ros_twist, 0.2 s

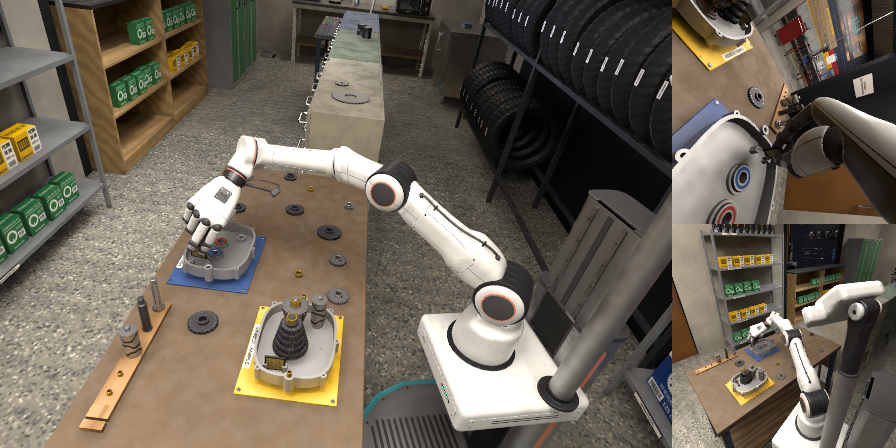R 773 -309 102, 47 0 -88, 26 95 14, 0, tips 21 57 176, 34 76 178, 8 77 178, -14 61 79, -31 60 72. Base. Camera 612 631 839, -18 -80 -57, -98 15 10

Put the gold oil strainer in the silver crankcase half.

twist: {linear: {x: 0.015, y: 0.003, z: -0.046}, angular: {x: 0.01, y: 0.04, z: 0.27}}
gripper: {position: 0.000}
thumb: {thumb_x: 0.000, thumb_y: 0.000, thumb_z: 0.000}
index: {index_x: 0.001, index_y: 0.005, index_z: 0.001}
middle: {middle_x: 0.000, middle_y: 0.000, middle_z: 0.000}
ring: {ring_x: 0.000, ring_y: 0.000, ring_z: 0.000}
little: {little_x: 0.000, little_y: 0.000, little_z: 0.000}
cmd_vel: {linear: {x: 0.000, y: 0.000}, angular: {z: 0.00}}
